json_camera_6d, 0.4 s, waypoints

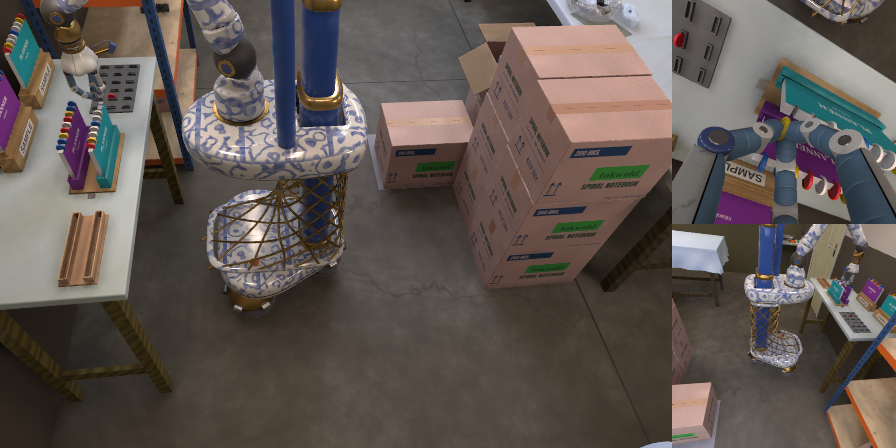R -670 -360 1426, -5 58 81, 9 81 -57, 0, tips 0 -9 145, 6 5 144, -4 5 145. Base. Camera 1915, 6 -59 -80
{"arm": {"position": [-0.670, -0.360, 1.426], "rotation": [0.994, -0.047, 0.096, 0.094, 0.814, -0.573], "gripper": 0.000, "thumb": [0.000, -0.009, 0.145], "index": [0.006, 0.005, 0.144], "middle": [-0.004, 0.005, 0.145]}, "base": [0.000, 0.000, 0.000]}

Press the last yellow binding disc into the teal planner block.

{"arm": {"position": [-0.658, -0.331, 1.417], "rotation": [0.991, -0.077, 0.113, 0.129, 0.808, -0.575], "gripper": 0.039, "thumb": [0.000, 0.020, 0.124], "index": [-0.026, -0.016, 0.111], "middle": [0.028, -0.016, 0.111]}, "base": [0.000, 0.000, 0.000]}
